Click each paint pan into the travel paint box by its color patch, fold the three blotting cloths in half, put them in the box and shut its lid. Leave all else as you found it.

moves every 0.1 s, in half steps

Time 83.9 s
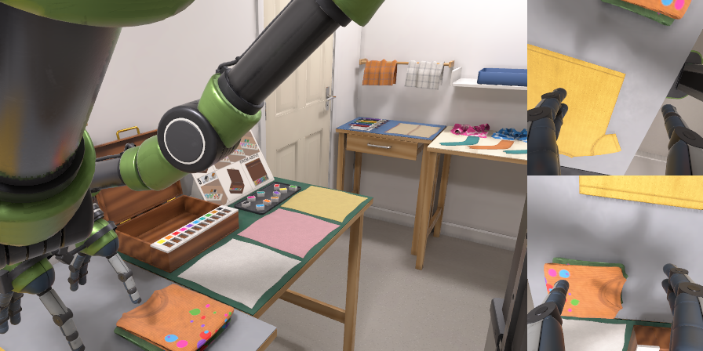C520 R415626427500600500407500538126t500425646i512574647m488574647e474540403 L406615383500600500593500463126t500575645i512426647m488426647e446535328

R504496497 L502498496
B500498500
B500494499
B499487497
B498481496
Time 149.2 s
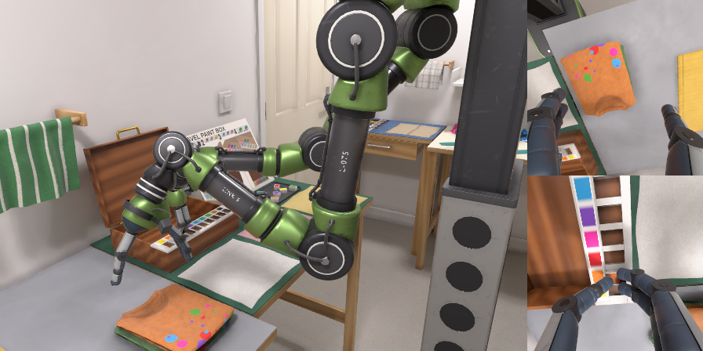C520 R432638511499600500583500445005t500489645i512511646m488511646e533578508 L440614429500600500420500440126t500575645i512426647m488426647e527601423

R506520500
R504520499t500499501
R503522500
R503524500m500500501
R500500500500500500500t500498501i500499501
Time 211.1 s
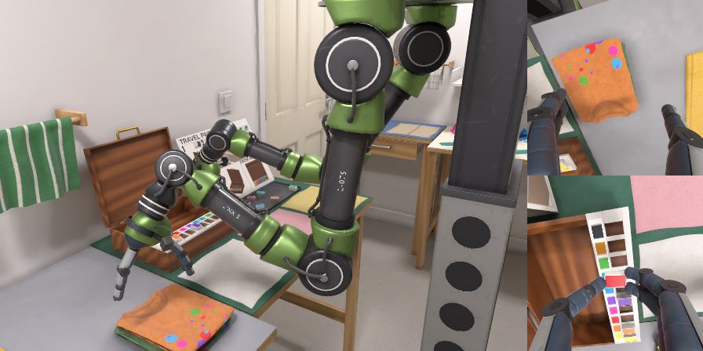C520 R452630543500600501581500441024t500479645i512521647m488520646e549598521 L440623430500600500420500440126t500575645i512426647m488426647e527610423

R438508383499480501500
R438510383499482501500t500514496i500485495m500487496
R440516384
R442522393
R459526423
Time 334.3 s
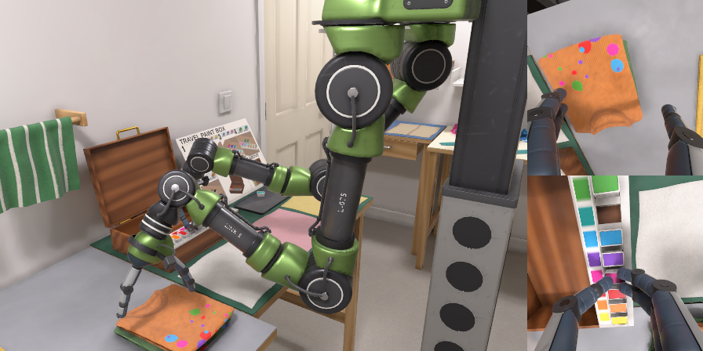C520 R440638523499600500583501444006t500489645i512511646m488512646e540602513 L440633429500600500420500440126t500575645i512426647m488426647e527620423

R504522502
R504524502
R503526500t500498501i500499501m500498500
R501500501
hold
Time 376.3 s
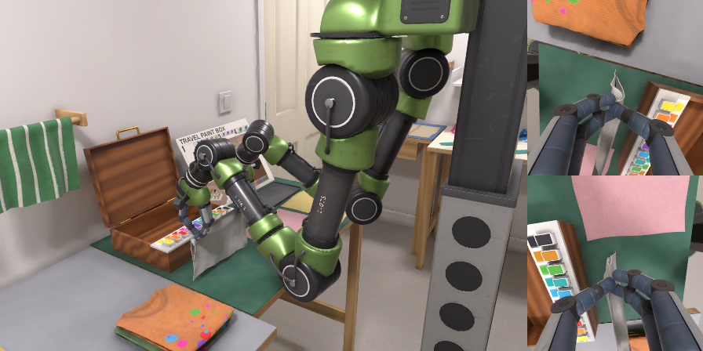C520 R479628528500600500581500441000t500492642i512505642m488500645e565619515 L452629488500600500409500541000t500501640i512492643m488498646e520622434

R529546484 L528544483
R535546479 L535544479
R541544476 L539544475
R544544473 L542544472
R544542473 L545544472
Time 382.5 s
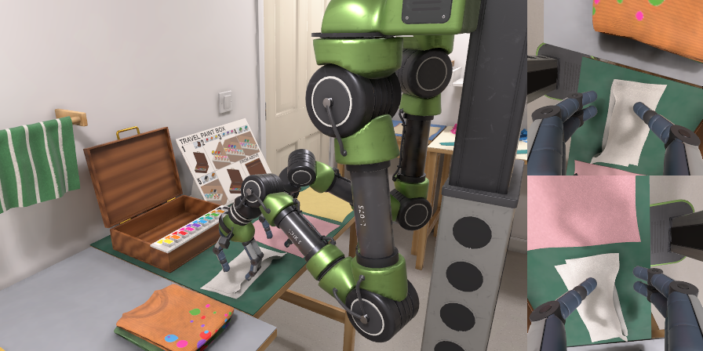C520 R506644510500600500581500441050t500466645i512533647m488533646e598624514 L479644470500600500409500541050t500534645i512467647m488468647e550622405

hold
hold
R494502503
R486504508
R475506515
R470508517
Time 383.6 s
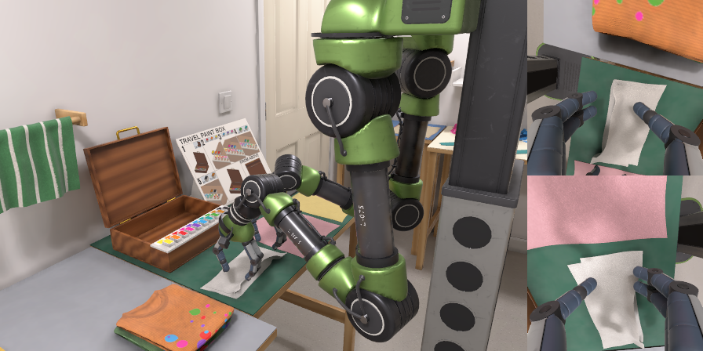C520 R497649515500600500581500441050t500466645i512533647m488533646e592624513 L479644470500600500409500541050t500534645i512467647m488468647e550622405

R490540507
R496538504
R499532501
R501522499
R501510499
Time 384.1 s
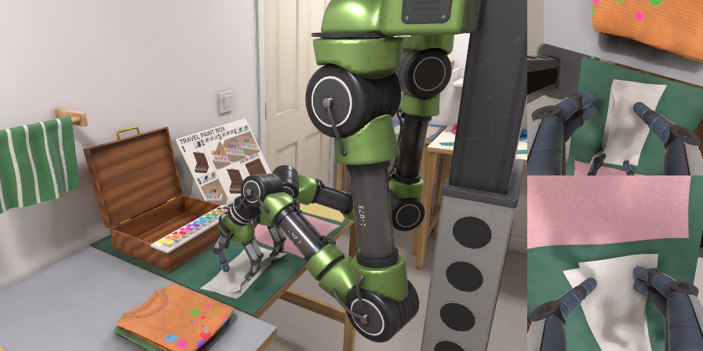C520 R496657516500600500581500441050t500466645i512533647m488533646e593624513 L479644470500600500409500541050t500534645i512467647m488468647e550622405

R500502500
R497500503
R494498505
R493498507
R491498505
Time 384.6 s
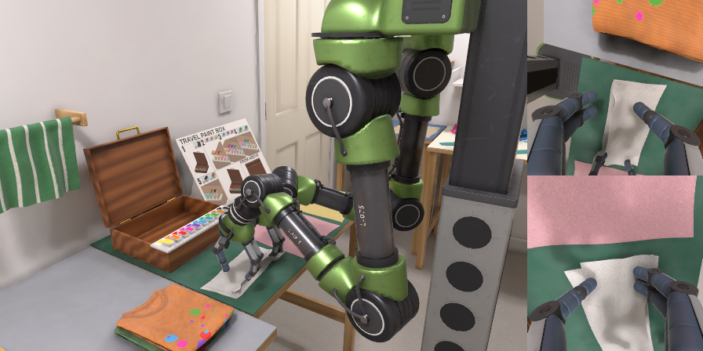C520 R495657517500600500581500441050t500466645i512533647m488533646e592624513 L479644470500600500409500541050t500534645i512467647m488468647e550622405

R493500504
hold
hold
hold
hold
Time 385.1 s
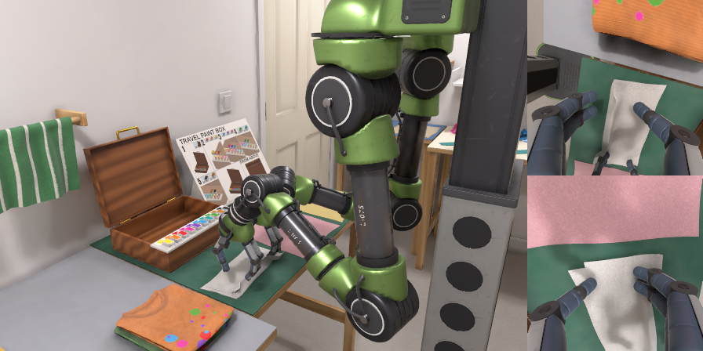C520 R494657518500600500581500441050t500466645i512533647m488533646e591624513 L479644470500600500409500541050t500534645i512467647m488468647e550622405

hold
hold
R503502500
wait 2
R500502500
hold
R499502501
R497502503
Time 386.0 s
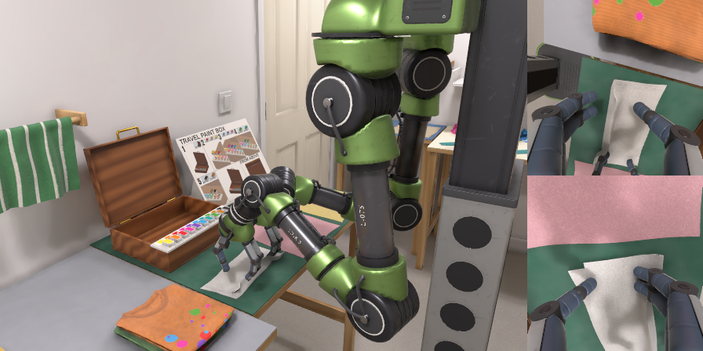C520 R494658518500600500581500441051t500466645i512534647m488533646e591624513 L479644470500600500409500541050t500534645i512467647m488468647e550622405

R494502505
R493502507
R491502505
R491502505i500498500
Rm500499500
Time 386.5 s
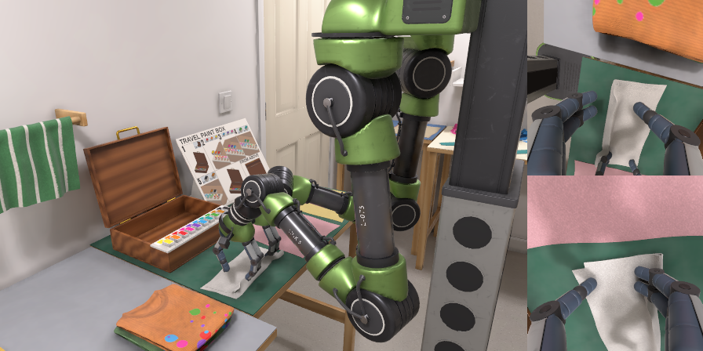C520 R492658519500600500581500441051t500466645i512535647m488534646e590624513 L479644470500600500409500541050t500534645i512467647m488468647e550622405

Rt500500501i500497500
Rm500499501
Ri500496500
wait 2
Rm500498500
R501502501
R500502503t500498500
R496502504m500498499
R494502505i500499500
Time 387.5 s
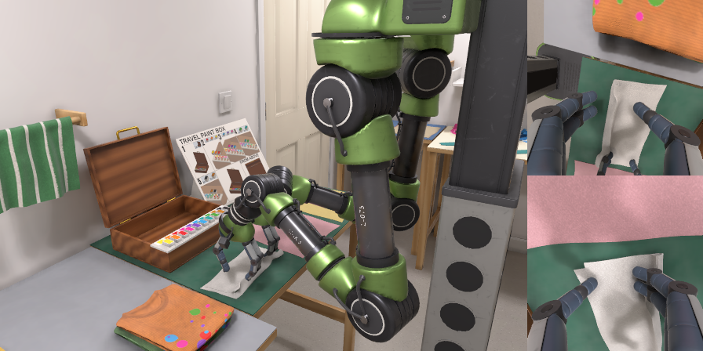C520 R492658519500600500581500441049t500467646i512532647m488533647e589624513 L479644470500600500409500541050t500534645i512467647m488468647e550622405

R493502507
R494502505t500498500
R494502505i500499500m500501500
R494502505
hold
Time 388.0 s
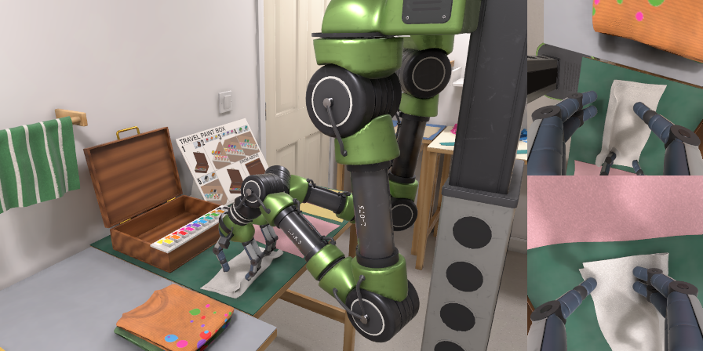C520 R490658520500600500581500441050t500466646i512533647m488532646e588624513 L479644470500600500409500541050t500534645i512467647m488468647e550622405

R499498501i500499500
R500494500
R501486501i500499500
R501478501
R503468500t500501500i500501500
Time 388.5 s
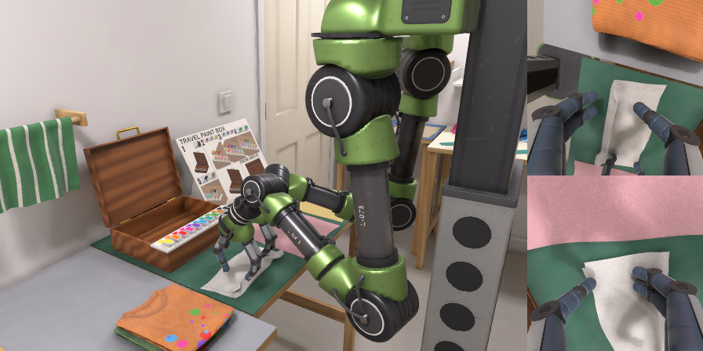C520 R490656520500600500581500441051t500465646i512532647m488532646e587624513 L479644470500600500409500541050t500534645i512467647m488468647e550622405

R501462499
R501464499
hold
hold
hold
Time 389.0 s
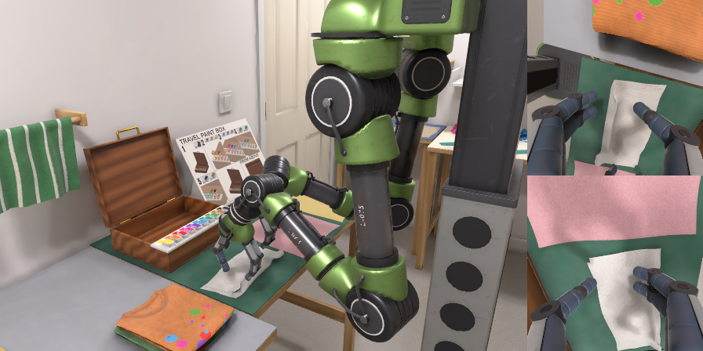C520 R490650520500600500581500441050t500466646i512533647m488532646e585624513 L479644470500600500409500541050t500534645i512467647m488468647e550622405

hold
B500499500
B500492500
B500478500
L504498504 B500463500
B500451500
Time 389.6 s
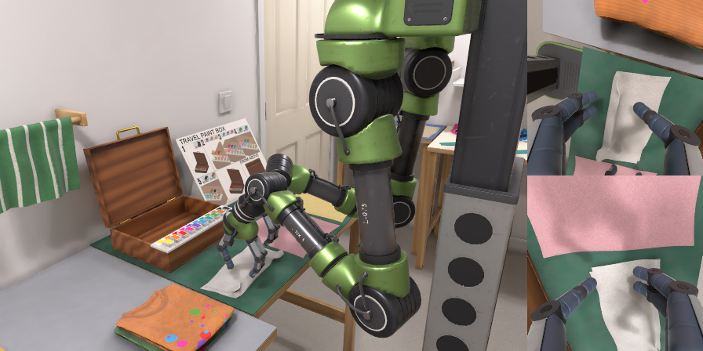C520 R492650524500600501581500441050t500466646i512533647m488532646e590624520 L482644474500600500409500541050t500534645i512467647m488468647e554622412

B500443500
B500441500
B500444500
L499500493501498499500 B500453499
B500466499
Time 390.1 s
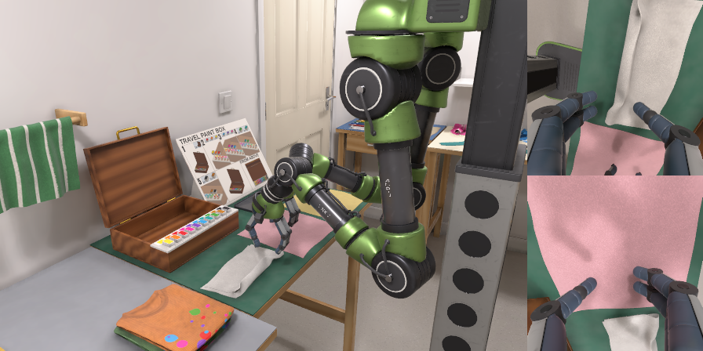C520 R510650552500600500581500441050t500466646i512533647m488532646e606624544 L500644502500600500409500541050t500534645i512467647m488468647e570622436

B500481500
hold
L497500494
hold
hold
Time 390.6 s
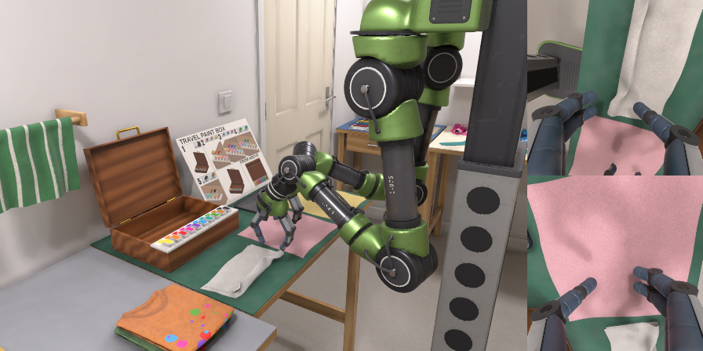C520 R512650555500600501581500441050t500466646i512533647m488532646e608624548 L502644505500600500408500540050t500534645i512467647m488468647e572622440

hold
hold
hold
hold
hold
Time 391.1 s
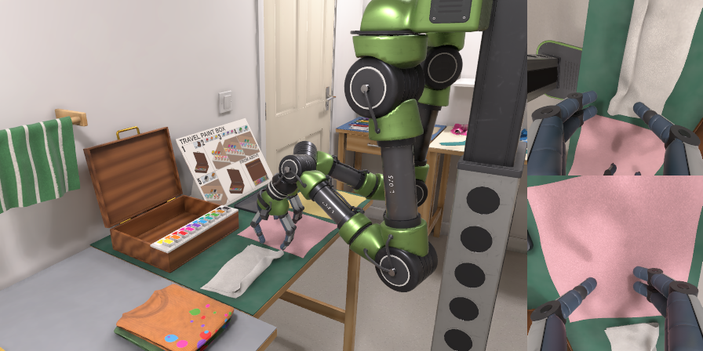C520 R513650555500600500581500441050t500466646i512533647m488532646e608624548 L502644505500600500409500540050t500534645i512467647m488468647e572622440

R508498506t500509500i500492500m500492500 L502498511t500492500i500508500m500508500
R515496516t500512500i500488500m500488500 L503498524500502500500t500488500i500512500m500512500
R523494525t500506500i500495500m500496500 L504498540t500489500
R527492529t500508498i500493499m500494499 L504498548500502500500t500493499i500506499m500506499
R530492532t500504500i500497500m500497500 L505498555500504500500t500498500i500503500m500502500
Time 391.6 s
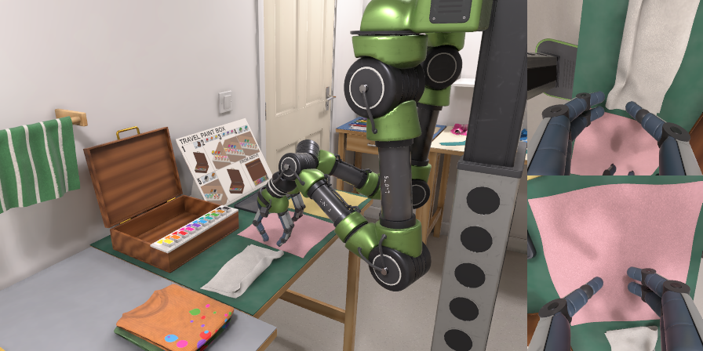C520 R515650559500600500581500441032t500475645i512525647m488525646e611624548 L502644511500600500409500541027t500523645i512478646m488478646e569623443

R533494535t500508498i500494499m500494499 L505500561t500493498i500506499m500506499
R537494540t500516494i500488496m500488496 L505502564t500486495i500511497m500511497
R539496540t500502500i500498500m500499500 L504506567500502500500t500498500i500502500m500502500
R539498540t500495502i500502501 L503508568500502500500t500505502i500497501m500496501
R539504540m500505503 L503514568500504500500i500494502
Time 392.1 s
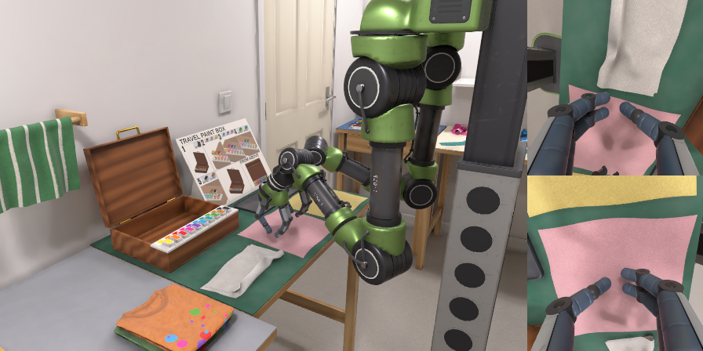C520 R522649566500600500581500441013t500486643i512516645m488517645e617624549 L503644522500600500410500543013t500515643i512485645m488485645e561624450

R538508538 L502522564m500496501
R535514535 L501528557501504501500
R530520529 L500536544
R525526524 L500540533
R518530516500500500500 L501542521
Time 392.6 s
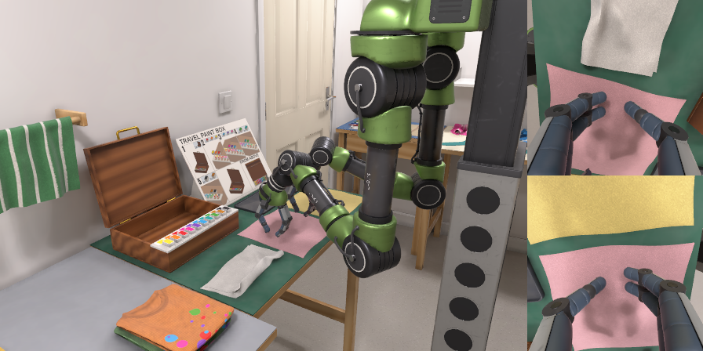C520 R529652573500600500581500441025t500479645i512520646m488521647e624624547 L503651535500600500411500545024t500521645i512480647m488480646e557624456

R512528508 L501538513
R506520503 L501526504
hold
hold
hold
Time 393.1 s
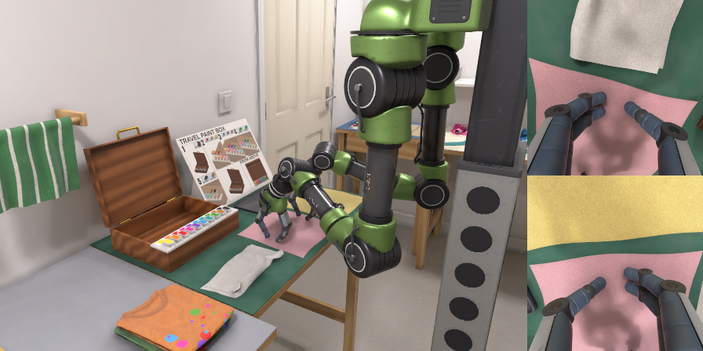C520 R530656575500600500581500441025t500479645i512520646m488521647e626624547 L503656537500600500411500545024t500521645i512480647m488480646e558624456

hold
R501502499 L501502499
R503506497 L501508499
R503510497 L501512499
R503510497 L501514499
R501510499 L501512499
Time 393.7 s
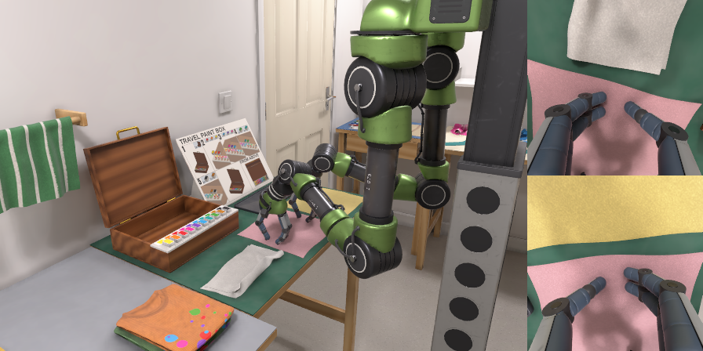C520 R531658575500600500581500441025t500479645i512520646m488521647e627624547 L503658537500600500411500545024t500521645i512480647m488480646e558624455

R501508499 L501510499
R501510499 L500510500
R500508500 L500508500
R500506500i500501501
L500506500i500499501
Ri500502501 Lm500499501
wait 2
Rt500505500i500497501m500496500 L500504500t500496500i500504500m500504500
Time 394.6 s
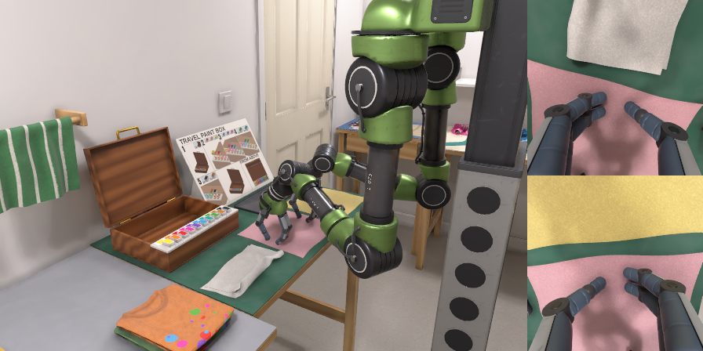C520 R531658574500600500581500441024t500479645i512519646m488520646e627624547 L503658537500600500411500545024t500521645i512480646m488480646e558624455

R500504500
Ri500496500 Lt500495500m500504500
Rt500505500i500495500m500495500 Lt500495500i500504500m500505500
Rt500505500m500495500 Lt500495500i500504500
Rt500505500i500495500 Lt500495500i500505500m500501500
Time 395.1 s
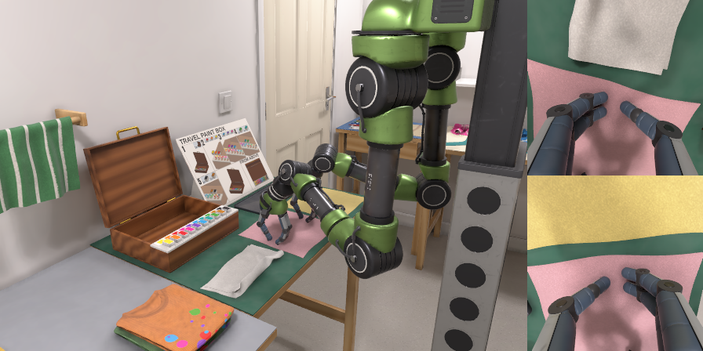C520 R531658574500600500581500441015t500486645i512517647m488518647e627624547 L503658536500600500411500545016t500515645i512482647m488482647e558624455

Rt500505500i500495500m500500499 Lt500495500i500505500
Rt500505500i500494500 Lt500495500i500501500
Rt500505500i500499500 Lt500495500
Rt500505500m500501500 Lt500495500
Rt500505500 Lt500495500
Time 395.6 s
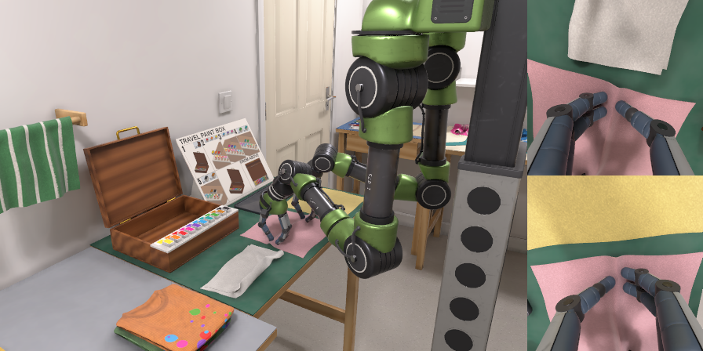C520 R531658574500600500581500441008t500492646i512517647m488518646e627624547 L503658536500600500411500545010t500509646i512481647m488482647e558624455

Rt500505500m500501501 Lt500494500i500501500
Rt500502499 Lt500496500
Rt500511494i500489496m500492497 Lt500489494i500511497m500509497
Rt500521487i500480492m500483493 Lt500479487i500520493m500518493
Rt500525483i500474489m500478491 L501504499t500473481i500526489m500523490
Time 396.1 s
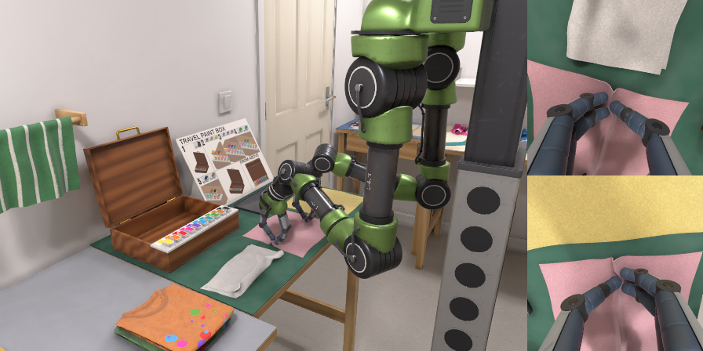C520 R531658574500600500581500441000t500501642i512514646m488515645e627624547 L503658537500600500411500545000t500500643i512484646m488487645e558624455

Lt500479485
Ri500479491 L499504499
R500504500t500520487 Li500520492m500519492
L500506497
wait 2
R500496500 L499496499
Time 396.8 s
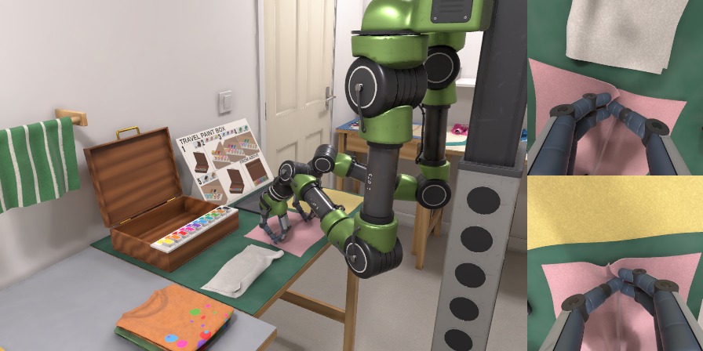C520 R531658574500600500581500441000t500502642i512512645m488513644e627624547 L503658537500600500411500545000t500499642i512486645m488487645e558624455

R499484501 L499486499
R499472501 L499472499500502500500
R500460503 L499462499i500518492
R500454503t500520486 L499454499
R498448504 L497450500
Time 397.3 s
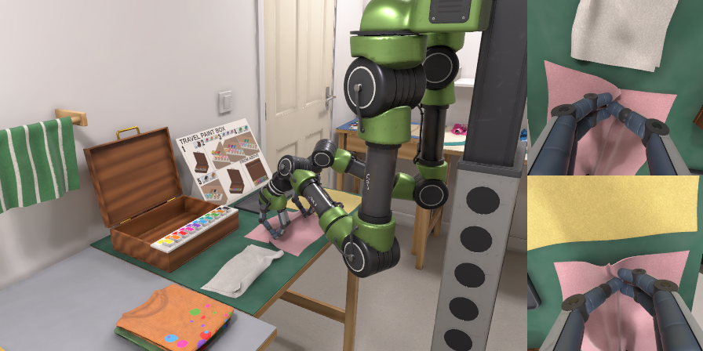C520 R530653575500600500581500441000t500502642i512512645m488513645e625624547 L503653537500600500411500546000t500499642i512488645m488488645e557624457

R496446504 L496446501
R493442507 L493444504
R490442510 L491442505
R488440511 L488442505
R484440512 L487442507
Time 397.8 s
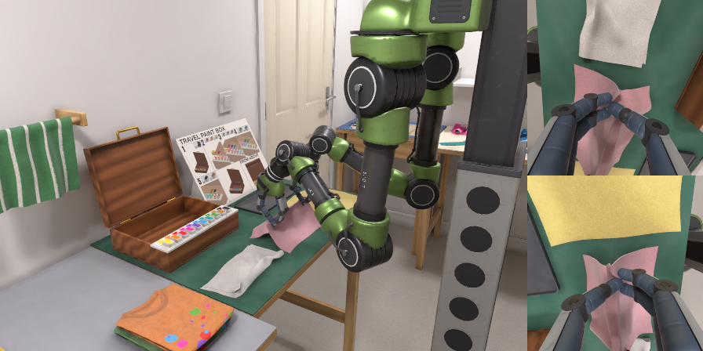C520 R528643576499600500581500441000t500502642i512512645m488513645e618624548 L501643538500600500411500546000t500499642i512488645m488488645e554624462

R482442513 L484442509
R478444515 L481444509
R477448516 L478446512
R475452517 L477450513
R474456519 L475454515
